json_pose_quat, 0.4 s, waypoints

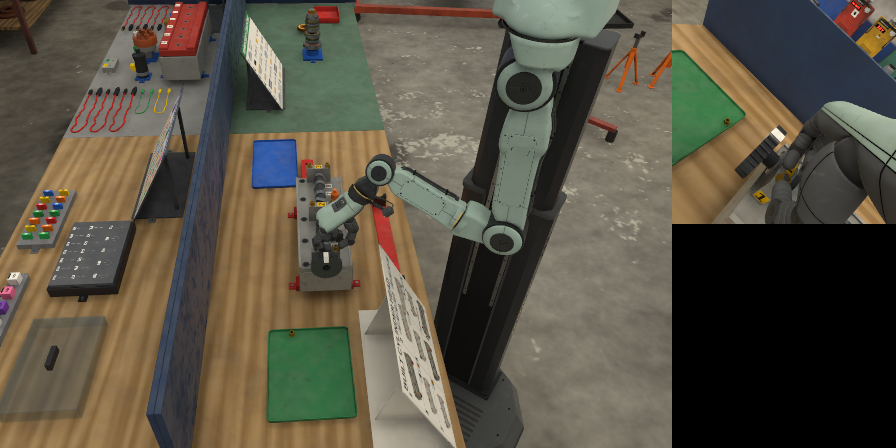R 248 -342 182, 0 0 -100, 78 -63 0, 7, tips 23 38 129, 24 75 131, 8 52 90, -13 48 79. Base. Camera 1145 249 1247, -62 -41 -67, -56 83 2
{"arm": {"position": [0.248, -0.342, 0.182], "rotation": [0.002, 0.903, 0.430, -0.001], "gripper": 0.007, "thumb": [0.023, 0.038, 0.129], "index": [0.024, 0.075, 0.131], "middle": [0.008, 0.052, 0.090], "ring": [-0.013, 0.048, 0.079]}, "base": [0.000, 0.000, 0.000]}

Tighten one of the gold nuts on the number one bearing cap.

{"arm": {"position": [0.247, -0.344, 0.183], "rotation": [0.002, 0.901, 0.434, 0.001], "gripper": 0.006, "index": [0.023, 0.075, 0.131], "middle": [0.008, 0.053, 0.089], "ring": [-0.013, 0.048, 0.080]}, "base": [0.000, 0.000, 0.001]}
